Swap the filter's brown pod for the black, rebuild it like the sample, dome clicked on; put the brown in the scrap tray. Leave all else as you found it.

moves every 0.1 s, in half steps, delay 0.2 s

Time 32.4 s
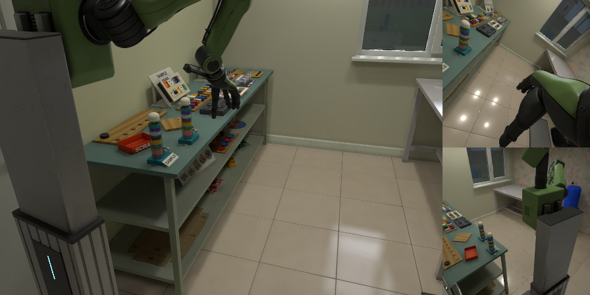C525 R501596537500600500550500587096t515488623i521606624m504606625r487607622e517483494

hold
B500500498
B501500491
B502500482
B503500473
B504500464
B505500456
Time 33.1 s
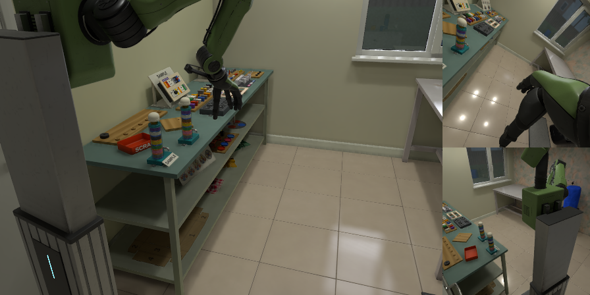C525 R504596534500600500553500585096t515488623i521606624m504606625r487607622e518483492

R500500498 B506500449
R500500498 B507500442
R500500498 B507500436
B508499430
B508499425
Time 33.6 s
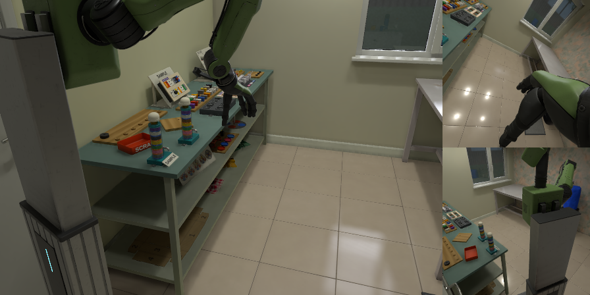C525 R513596516500600500567500574096t515488623i521606624m504606625r487607622e520484473

B509499422
B509499419
B510499418
R500500500 B510499416
B510499416
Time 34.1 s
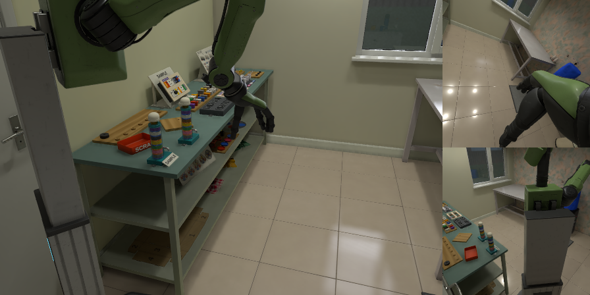C525 R522596485500600500585500552096t515488623i521606624m504606625r487607622e516484442

B509499417
B509499419
B509499422
B508499426
B508499431
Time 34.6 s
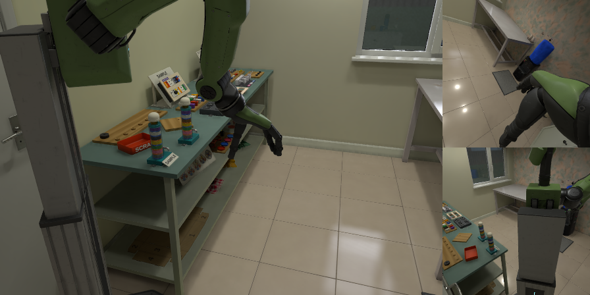C525 R521596450500600500597500524096t515488623i521606624m504606625r487607622e502484411

B507499436
B507499443
B506499449
B505500457
B503500465
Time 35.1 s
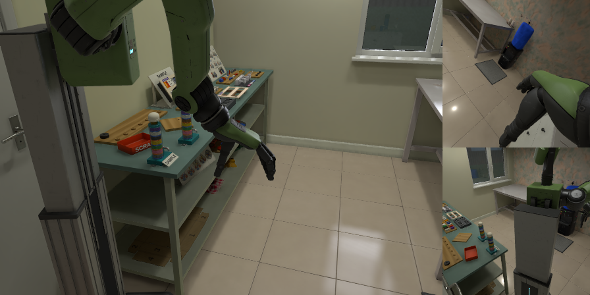C525 R511596422500600500600500498096t515488623i521606624m504606625r487607622e481484387

R500498503 B503500473
B502500481
B501500490
R503500502 B501500498
B504500503
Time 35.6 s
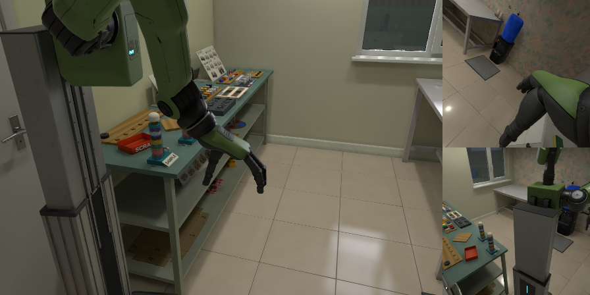C525 R507596414500600500599500489096t515488623i521606624m504606625r487607622e474484382

B509500507
B515500511
B520500514
B524500517
B528500521
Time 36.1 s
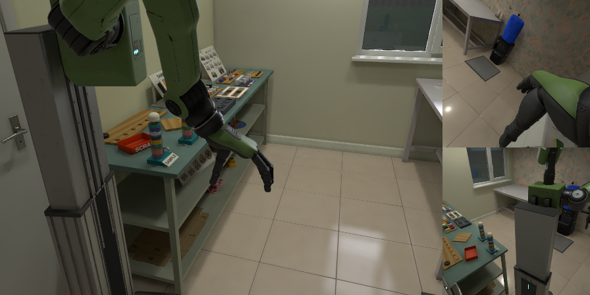C525 R514596415500600500600500491096t515488623i521606624m504606625r487607622e482483383

B533501524
B537501526
B541501528
B545501530
B549501533
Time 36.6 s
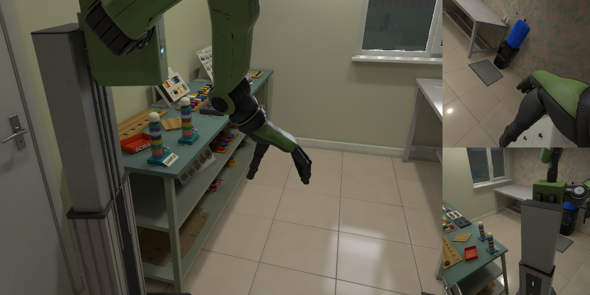C525 R535596422500600500600500499096t515488623i521606624m504606625r487607622e502483387

B552502535
B556502539
R501500504 B559502540
B562502541
B565503543
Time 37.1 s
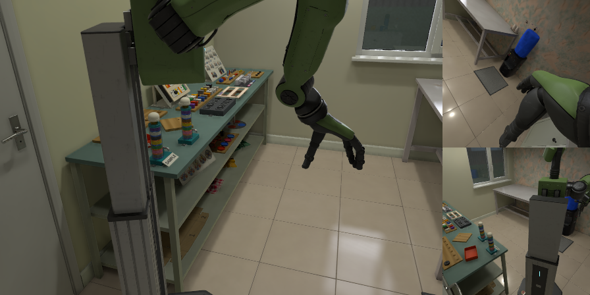C525 R570596437500600500599500511096t515488623i521606624m504606625r487607622e540483397

B568503545
B570503546
R502500503 B572503546
B573504548
B574504549
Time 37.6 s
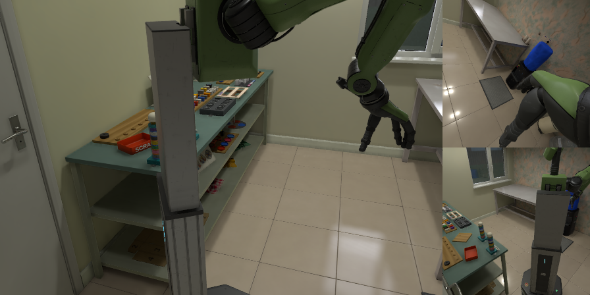C525 R616596466500600500596500529096t515488623i521606624m504606625r487607622e598483424

B576504549
B576504548
B577504549
B576504549
B577504549
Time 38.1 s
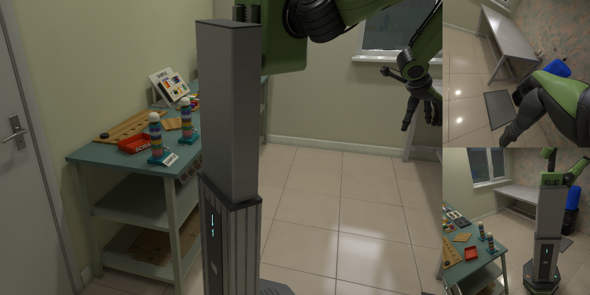C525 R653596499500600500589500545096t515488623i521606624m504606625r487607622e638483452

B576504549
B576504548
B574504548
B573503547
B571503545
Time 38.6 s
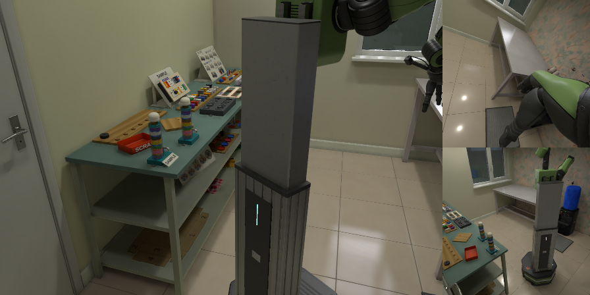C525 R687596544500600500579500561096t515488623i521606624m504606625r487607622e682483494

B570503545
B568503545
B564503542
B561503540
B559503537
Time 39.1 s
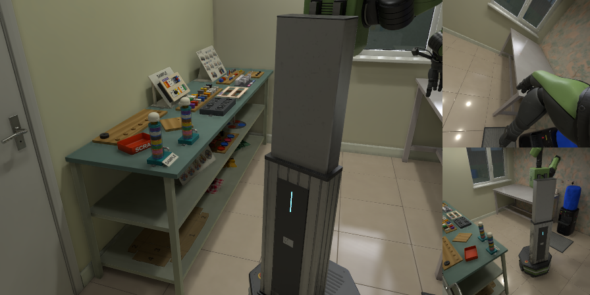C525 R711596589500600500568500574096t515488623i521606624m504606625r487607622e714483540

B556502535
B552502533
B549502532
B545502529
B541502525
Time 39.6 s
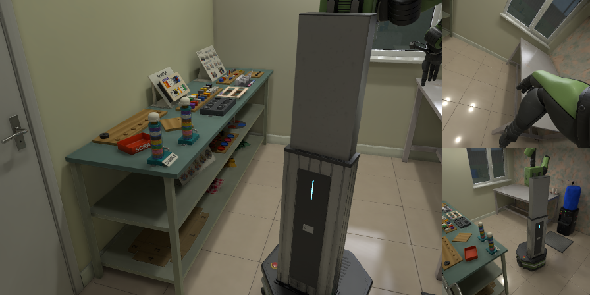C525 R724596629500600500557500582096t515488623i521606624m504606625r487607622e735483581

B537501522
R499498496 B533501519
B529501517
B524501514
B519501509
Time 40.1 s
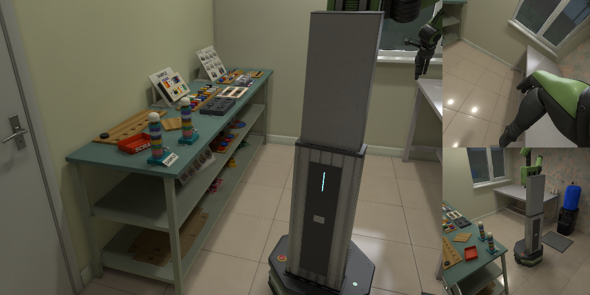C525 R730596658500600500548500588096t515488623i521606624m504606625r487607622e747483615

B514501507
B509500505
B505500503
hold
hold
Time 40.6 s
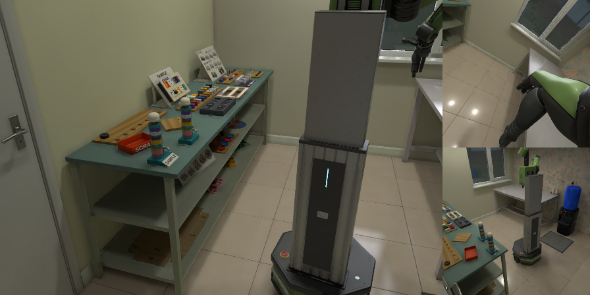C525 R732596667500600500546500589096t515488623i521606624m504606625r487607622e749483624

hold
hold
hold
hold
hold
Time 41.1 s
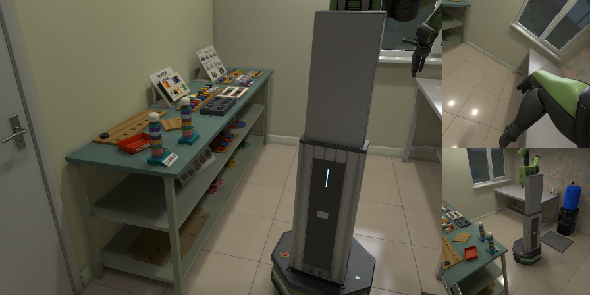C525 R732596667500600500546500589096t515488623i521606624m504606625r487607622e750483624

hold
hold
B500500503
B500500507
B500500513
B500500519
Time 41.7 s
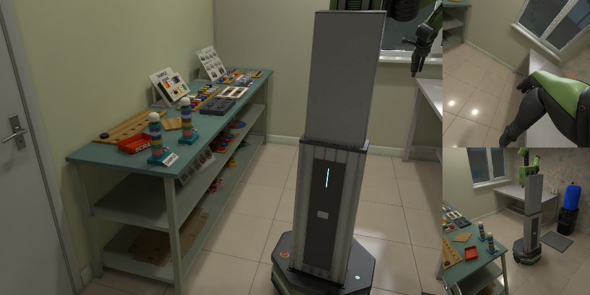C525 R731596667500600500545500589096t515488623i521606624m504606625r487607622e749483625

B500500524
B500500529
B500500534
R499500502 B500500539
B500500543
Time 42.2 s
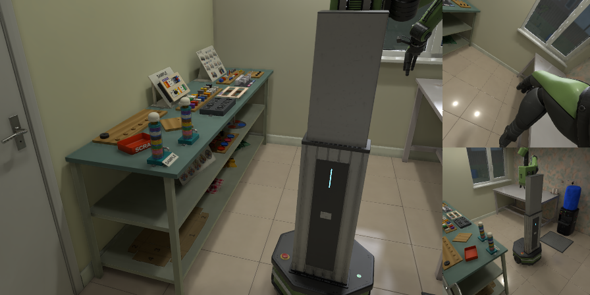C525 R726596676500600500538500593096t515488623i521606624m504606625r487607622e748483633

R497500501 B500500548
B500500552
B500500556
B500500560
B500500564
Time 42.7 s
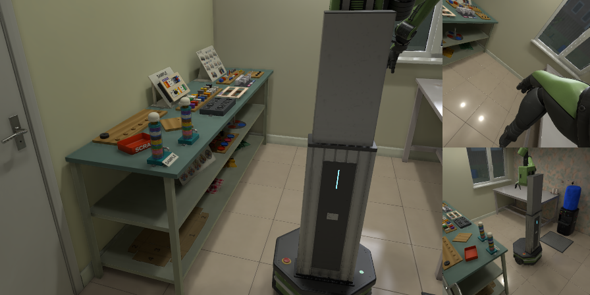C525 R712596692500600500521500598096t515488623i521606624m504606625r487607622e741483654

R499498502 B500500568
B500500571
B500500574
B500500577
B500500579
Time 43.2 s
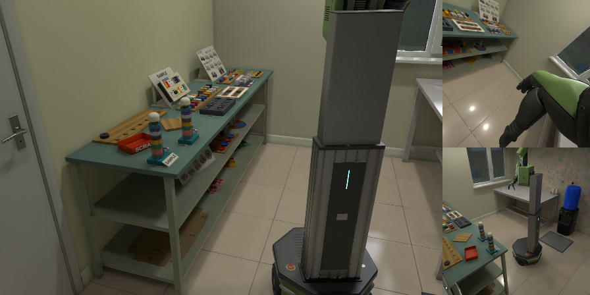C525 R688596710500600500496500600096t515488623i521606624m504606625r487607622e726483679

B500500581
B500500584
B501500585
B501500586
B500500588
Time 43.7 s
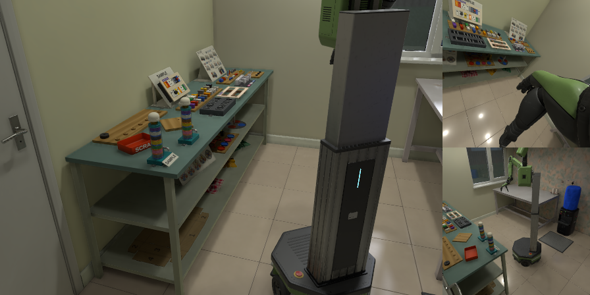C525 R654596723500600500467500594096t515488623i521606624m504606625r487607622e699483704

B500500588
B500500589
B500500589
B500500589
B500500588
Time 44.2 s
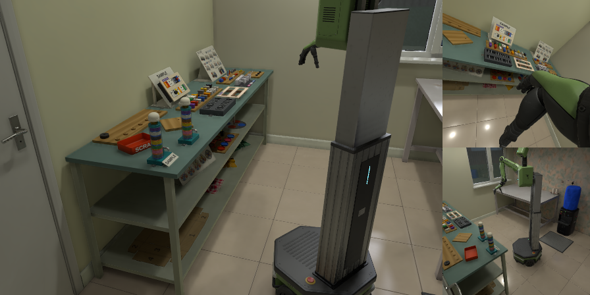C525 R615596725500600500438500579096t515488623i521606624m504606625r487607622e664483722

B500500587
B500500585
B500500584
B500500583
B500500581
